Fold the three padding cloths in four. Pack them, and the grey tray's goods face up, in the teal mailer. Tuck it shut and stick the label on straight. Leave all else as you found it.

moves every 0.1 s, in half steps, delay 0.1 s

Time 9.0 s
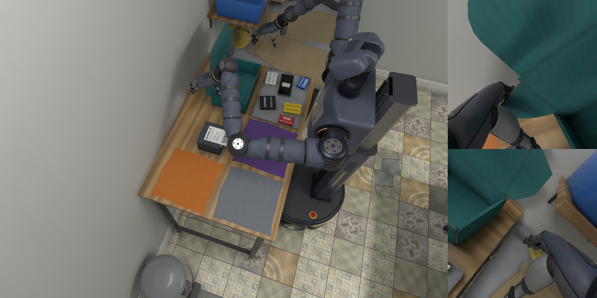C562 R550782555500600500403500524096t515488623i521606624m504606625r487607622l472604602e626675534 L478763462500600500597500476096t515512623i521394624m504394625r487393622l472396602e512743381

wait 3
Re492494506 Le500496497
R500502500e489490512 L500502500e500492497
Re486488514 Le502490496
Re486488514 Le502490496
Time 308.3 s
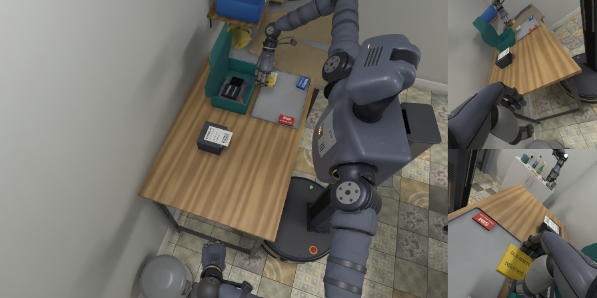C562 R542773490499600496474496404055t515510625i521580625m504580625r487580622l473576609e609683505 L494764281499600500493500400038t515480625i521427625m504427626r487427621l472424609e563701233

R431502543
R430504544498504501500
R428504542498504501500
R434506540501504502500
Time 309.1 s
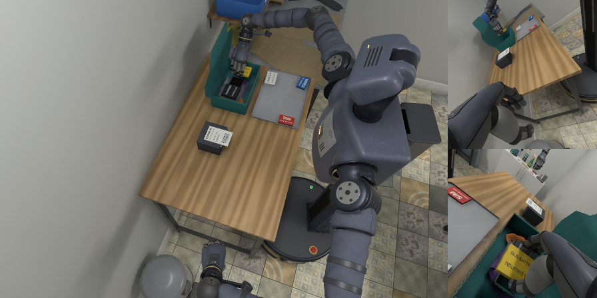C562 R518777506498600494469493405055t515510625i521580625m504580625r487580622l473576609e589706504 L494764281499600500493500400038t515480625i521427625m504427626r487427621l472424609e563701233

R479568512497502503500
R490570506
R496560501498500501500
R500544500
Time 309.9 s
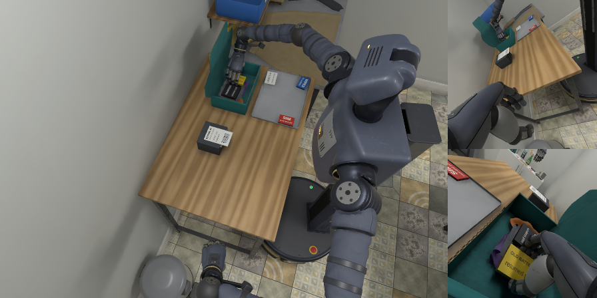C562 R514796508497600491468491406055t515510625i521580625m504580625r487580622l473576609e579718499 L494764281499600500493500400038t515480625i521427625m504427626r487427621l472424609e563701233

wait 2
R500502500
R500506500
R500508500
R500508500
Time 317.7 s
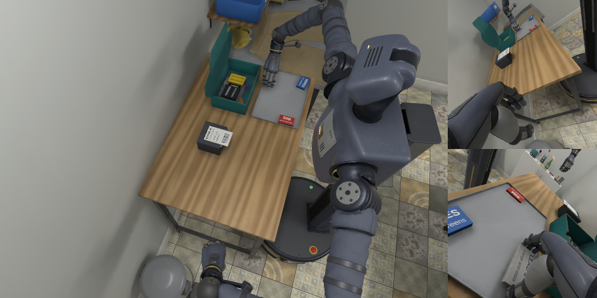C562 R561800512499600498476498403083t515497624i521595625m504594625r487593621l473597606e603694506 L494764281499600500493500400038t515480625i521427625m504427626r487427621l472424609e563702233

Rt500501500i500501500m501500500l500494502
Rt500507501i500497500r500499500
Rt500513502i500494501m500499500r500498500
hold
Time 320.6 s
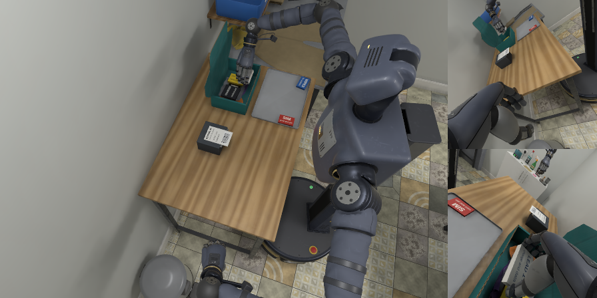C562 R521773492499600495470495405081t515499625i521594625m504594625r487589621l473588609e596699505 L494764281499600500493500400038t515480625i521427625m504427626r487427621l472424609e563701233

R445512478497502503500
R453532485496502501500
R461552491496502501500e454540486
R476560494496502501500
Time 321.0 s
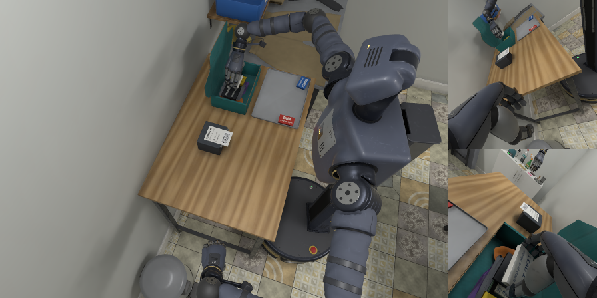C562 R510779488498600492469491405081t515499625i521594625m504594625r487589621l473589609e586708503 L495764281499600500493500400038t515480625i521427625m504427626r487427621l472424609e563701233

R489554499
R500544500498500501500
R503530500
R500516500
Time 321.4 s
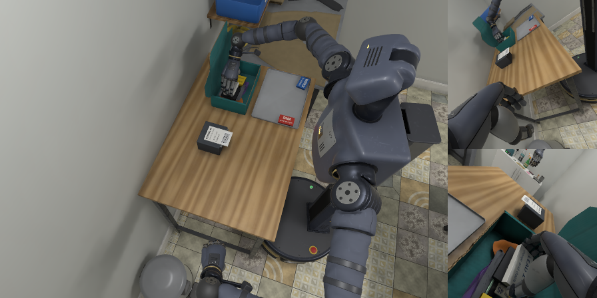C562 R508790487497599489468489406081t516499625i521594625m504594625r487589621l473589609e583713501 L494764281499600500493500400038t515480625i521427625m504427626r487427621l472424609e563701233

R500504500
hold
hold
R500504497
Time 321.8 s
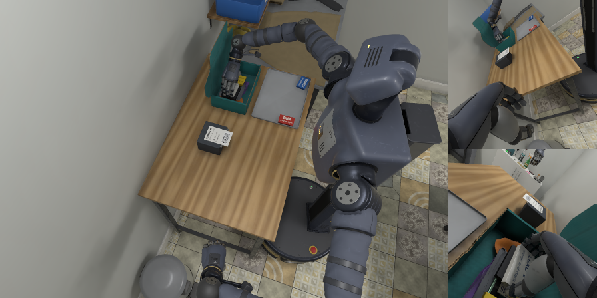C562 R508790487497599490468489406081t516499625i521594625m504594625r487589621l473589609e583714501 L494764281499600500493500400038t515480625i521427625m504427626r487427621l472424609e563701233

R499508496
R498510494
R499510496
R499510498
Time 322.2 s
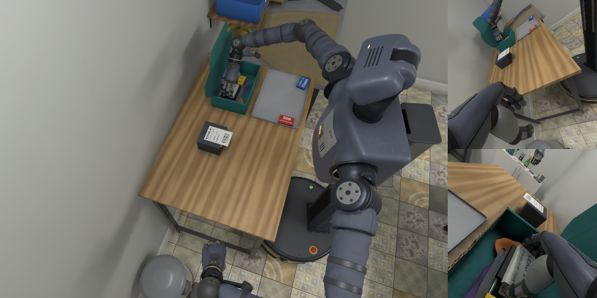C562 R508792487497599490468489406081t516499625i521594625m504594625r487589621l473589609e582714501 L495764281499600500493500400038t515480625i521427625m504427626r487427621l472424609e563701233

R500510500
R500508500
R500508500
hold
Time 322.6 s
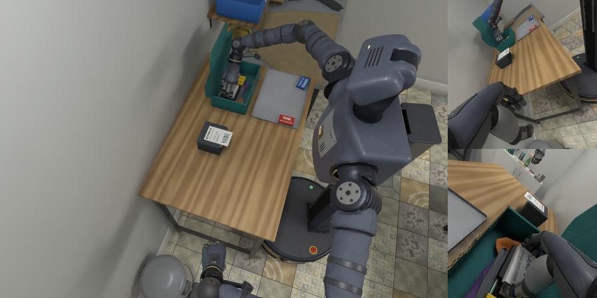C562 R508793486497599490468490406081t516499625i521594625m504594625r487589621l473590609e582715500 L495764281499600500493500400038t515480625i521427625m504427626r487427621l472424609e563701233

hold
hold
R498500501500500500500
hold
hold
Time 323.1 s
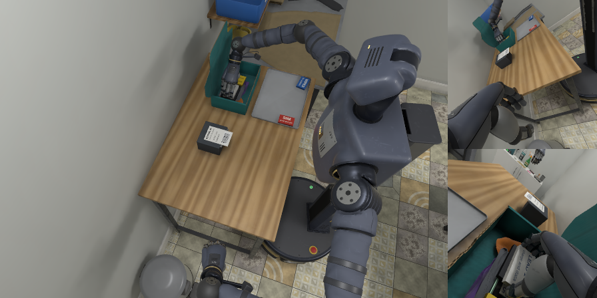C562 R507793487497599490468490406081t516499625i521594625m504594625r487589621l473590609e582715500 L495764281499600500493500400038t515480625i521427625m504427626r487427621l472424609e563701233

R500502500
hold
R500500500
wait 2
Rt499509500i499494501m500497500r500499501
R500500500
hold
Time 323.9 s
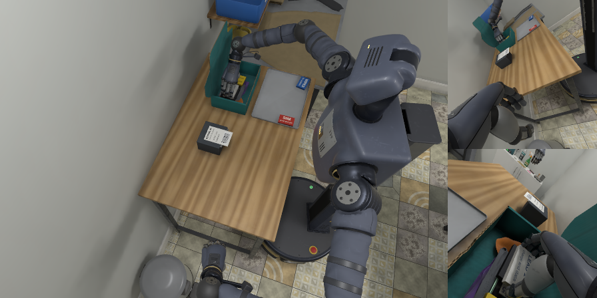C562 R507792486497599490468490406081t516499624i521594625m504594625r487589622l473590609e582715500 L495764281499600500493500400038t515480625i521427625m504427626r487427621l472424609e563701233

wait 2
Rt499508501
Rt500504500i500498500m500499500l500501500
Rt500499500i500501500m500501500r500501500
Rt500498500i500502500m500502500r500502500l500502499
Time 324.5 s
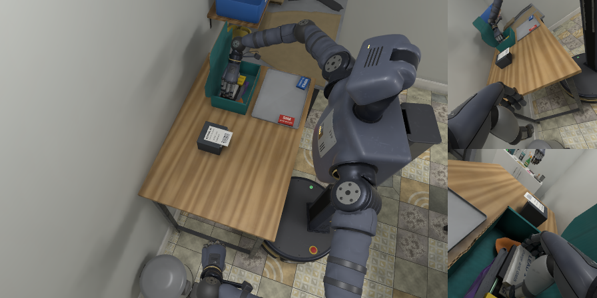C562 R507792486497599490468489406083t515497624i521595625m504595625r487589622l473591609e582715500 L494764281499600500493500400038t515480625i521427625m504427626r487427621l472424609e563701233

Rt500497500i500503500m500503500r500504500l500503499
Rt500496500i500504500m500504500r500505500l500504499
Rm500504500r500511500l500508497
Ri500502500m500503500r500510500
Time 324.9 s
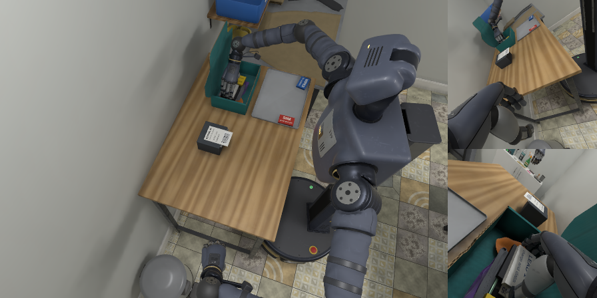C562 R507793486497599490468489406092t515493624i521600625m504600625r487598622l473596607e582715500 L494764281499600500493500400038t515480625i521427625m504427626r487427621l472424609e563701233

Rr500506500l499506497
hold
Rr500499500
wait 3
R500488500
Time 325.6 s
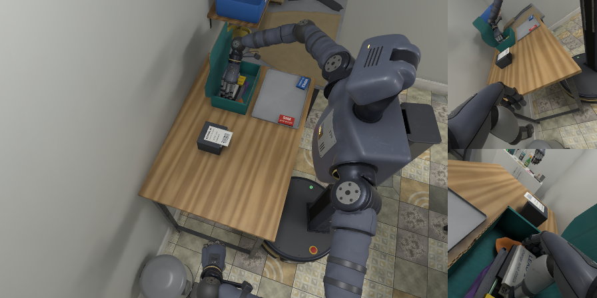C562 R507793486497599490468489406093t515493624i521600625m504600625r487601622l473597606e582715500 L494764281499600500493500400038t515480625i521427625m504427626r487427621l472424609e563701233

R502474499
R503456500
R506442500502502499500
R514436501504506499500
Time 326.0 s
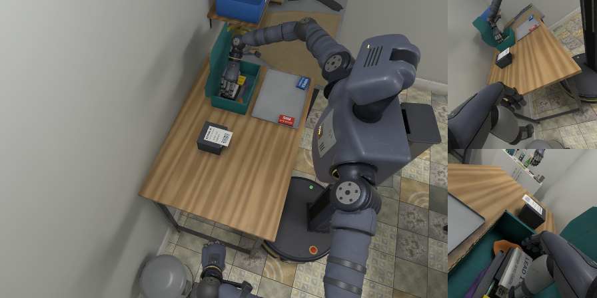C562 R508784487497600491468490406093t515493624i521600625m504600625r487601622l473597606e585710502 L494764281499600500493500400038t515480625i521427625m504427626r487427621l472424609e563701233

R525440502506508498500
R530454501506506498500
R525468502503504497500
R514484501502504499500
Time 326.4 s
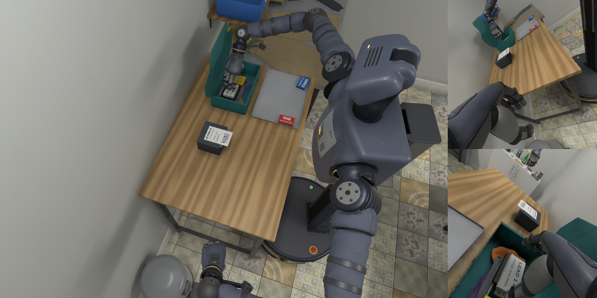C562 R513774487498600495464495407093t515493624i521600625m504600625r487601622l473597606e593702505 L495764281499600500493500400038t515480625i521427625m504427626r487427621l472424609e563701233

R504494502
hold
hold
R513498502500504500500t500506500i500496500m500496500r500497500l500495502
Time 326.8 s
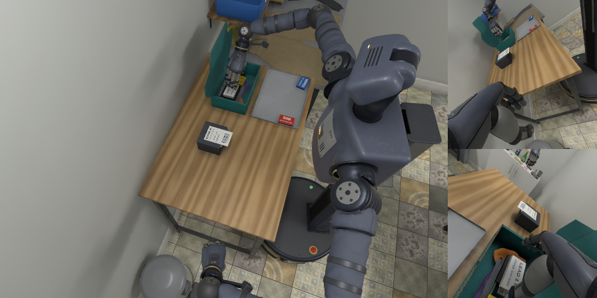C562 R514773487498600495462495407093t515493624i521600625m504600625r487601622l473597606e594701505 L494764281499600500493500400038t515480625i521427625m504427626r487427621l472424609e563701233

R528496505500512500500t500514500i500488500m500488500r500489500l500488503
R546494508500520500500t500513500i500488500m500488500r500489500l500489502
R559494511499526498500t500512500i500489500m500488500r500489500l499496500
R570494511500530497500t500504500i500499500m500499500r500493500l499501499
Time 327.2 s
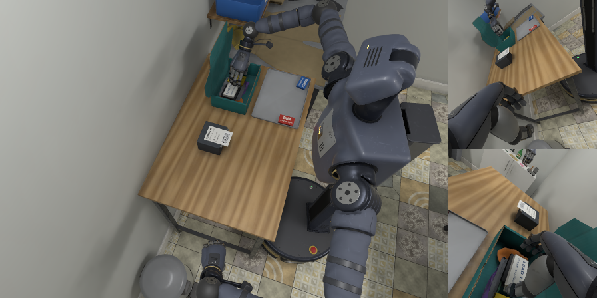C562 R523772489498600495450495413065t515507624i521587625m504587625r487589622l473584610e603691506 L494764281499600500493500400038t515480625i521427625m504427626r487427621l472424609e563701233

R577494513502534499500t500509500i500497500m500498500r500494500l500501500
R578496515500536500500t500501500i501500500
R575496515499538498500t500504500i500497500m500497500l500499500e557436481
R573498514499538498500t500499500i500497500m500497500e563454478
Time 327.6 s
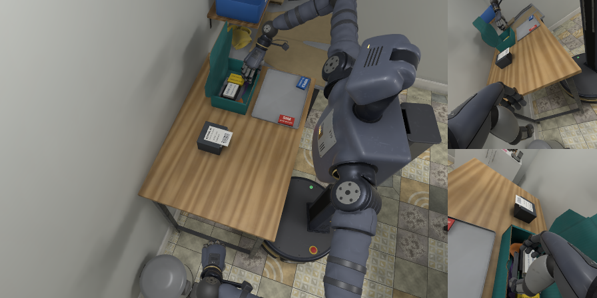C562 R537771491498600496432496427059t515512624i521585626m504586625r487583622l473585610e615675503 L494764281499600500493500400038t515480625i521427625m504427626r487427621l472424609e563702233

R571500513500536497500t500503500i500499500m500499500e564470477
R568502513499536498500t500499500i500498500m500498500e567478474
R564502511499536498500i500499500e570490472
R563504512499536498500t500498500e569496470
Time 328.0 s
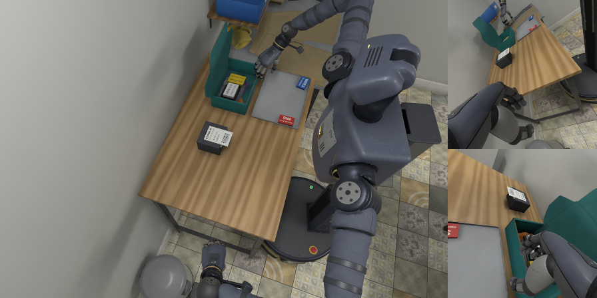C562 R552771494498600496414496449055t515513624i521583626m504583625r487583622l472585609e630670497 L494764281499600500493500400038t515480625i521427625m504427626r487427621l472424609e563701233

R562508511497536500500e569502467
R562512511496538498500e565506466
R559512511497536497500e565510463
R556514510499536498500e560512462
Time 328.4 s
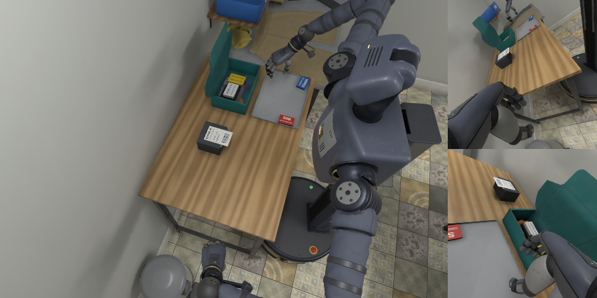C562 R567773496498600495403496478056t515512624i521583626m504583625r487583622l472585609e644671489 L495764281499600500493500400038t515480625i521427625m504427626r487427621l472424609e563702233

R554516512499536498500e559514461
R556520510497536500500
R555520509497538500500
R555522509499538498500
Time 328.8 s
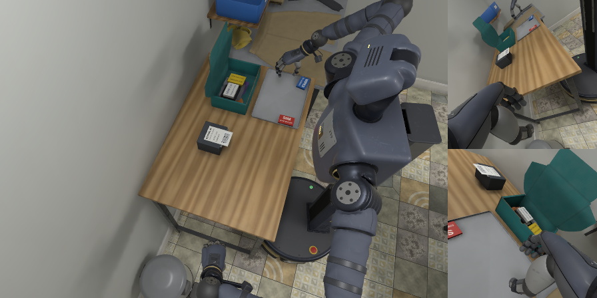C562 R577777498496600494400496502056t515512624i521583626m504583625r487583622l472585609e655674481 L494764281499600500493500400038t515480625i521427625m504427626r487427621l472424609e562701233

R553526510499536498500
R552534509499536498500
R552544509497536500500
R546552508497532500500
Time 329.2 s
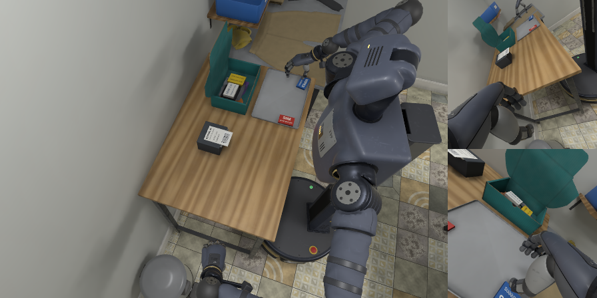C562 R589783500495600494404497529056t515512624i521583626m504583625r487583622l472585609e662678474 L494764281499600500493500400038t515480625i521427625m504427626r487427621l472424609e562701233

R539556506498528501500
R529546504500522500500
R520532502500516500500
R508516501
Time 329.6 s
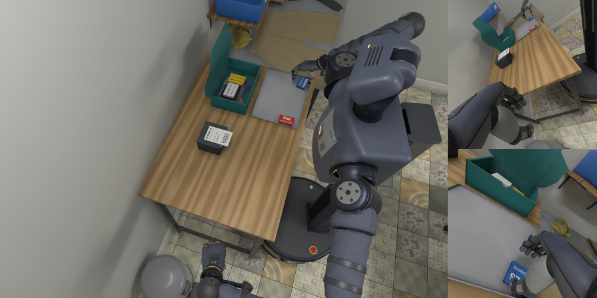C562 R596794501493600493412497547056t515512624i521583626m504583625r487583622l472585609e666686470 L495764281499600500493500400038t515480625i521427625m504427626r487427621l472424609e562701233

hold
hold
hold
R500502500
